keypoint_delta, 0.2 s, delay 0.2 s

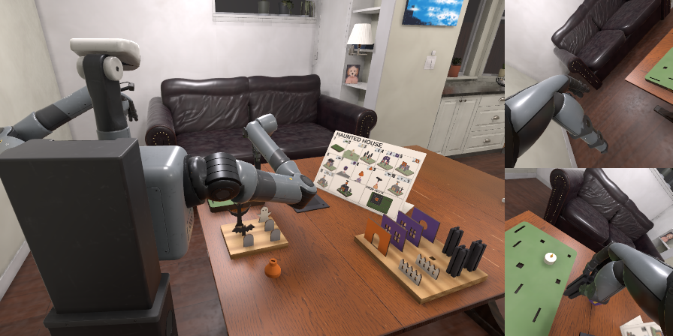R 26 491 1187, -1 100 5, -15 -5 99, 19, tips 17 28 123, 25 63 125, 6 63 124, -14 43 56. L -499 301 1097, 0 100 0, 6 0 -100, 96, tips 17 13 122, 29 -106 123, 6 -107 125, -18 -107 121. Base. Camera 673, 0 42 91, 100 -1 0

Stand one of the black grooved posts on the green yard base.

R464528530498500517494501486t505534485i498480492m500485493r500500500 L500500500500500499500500499 B500500500
